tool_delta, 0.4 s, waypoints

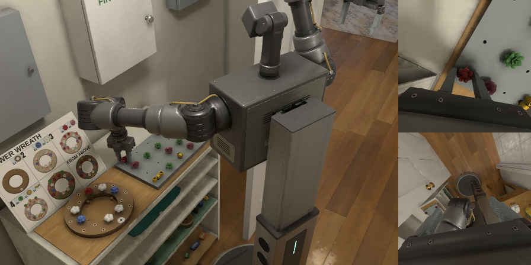R 525 545 1266, -10 99 -4, 61 3 -79, 110. L -365 1144 1276, 0 100 0, 96 0 -29, 37. Base. Camera 2031, -2 62 79, 100 3 0

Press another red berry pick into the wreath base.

R500500500 L500500490500500500463 B500500500
